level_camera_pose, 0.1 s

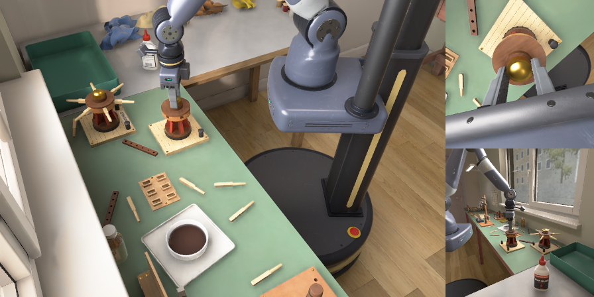R -129 695 870, 0 100 0, 8 0 100, 35. Base. Camera 833, 0 72 70, 100 -1 0
R468674467500600500508500600035 B500500500

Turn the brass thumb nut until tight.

R468674468500600500546500589000
